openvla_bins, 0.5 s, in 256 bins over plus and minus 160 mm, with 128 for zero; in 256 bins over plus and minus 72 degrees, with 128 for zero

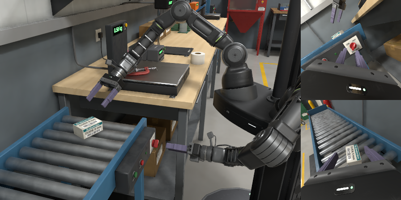R -247 5 1268, -55 76 -35, -75 -26 61, 99. L 89 212 1241, -91 -9 39, 34 36 87, 32. Camera 1451, 0 -92 -40

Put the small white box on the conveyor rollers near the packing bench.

129 125 129 128 128 128 229 128 128 128 128 128 128 74
